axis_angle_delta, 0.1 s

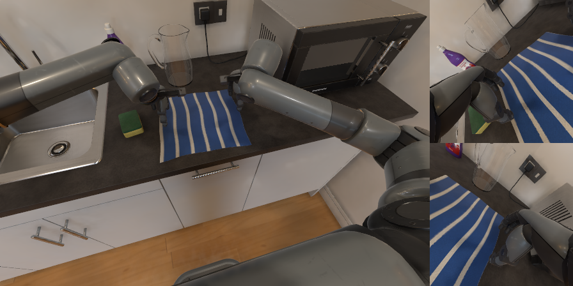R 594 -228 88, 0 -1 -100, 100 -9 0, 62, tips 17 8 124, 27 86 125, 6 86 125, -16 86 121. L 606 18 72, -1 0 -100, -100 8 1, 60, tips 17 -9 124, 27 -85 125, 6 -86 125, -16 -86 121. Camera 123 -20 514, 58 -16 -80, -27 -96 0

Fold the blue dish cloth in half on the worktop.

right position: 0.9 1.3 -2.1; rotation: 0.04 -0.47 -0.88 0.9; gripper: 6.2; thumb: 0.0 0.0 0.0; index: 0.0 0.0 0.0; middle: 0.0 0.1 0.0; ring: 0.0 0.0 0.0
left position: 0.7 -0.2 -1.4; rotation: -0.26 -0.29 -0.92 0.8; gripper: 6.1; thumb: 0.0 0.1 0.0; index: 0.0 -0.1 0.0; middle: 0.0 0.0 0.0; ring: 0.0 0.0 0.0
